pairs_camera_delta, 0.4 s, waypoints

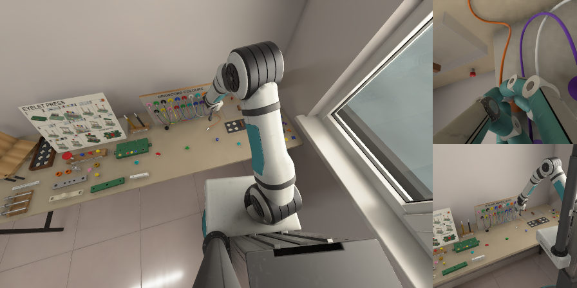R -7 -265 948, 7 -20 98, -39 -91 -16, 30, tips 0 28 100, 7 -6 144, 12 16 147, -13 16 147, -6 -7 144. Base. Camera 837, 0 -48 -88

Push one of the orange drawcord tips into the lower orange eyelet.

position x=+2 y=-5 z=+3 rotation rx=+0.0 ry=+0.3 rz=+0.4 grip=-1 thumb thumb_x=+0 thumb_y=+0 thumb_z=+1 index index_x=-18 index_y=+11 index_z=-13 middle middle_x=+0 middle_y=+0 middle_z=+1 ring ring_x=+4 ring_y=+1 ring_z=-1 little little_x=+18 little_y=+5 little_z=-13 | base forward=+0 left=+0 turn_left=+0.0
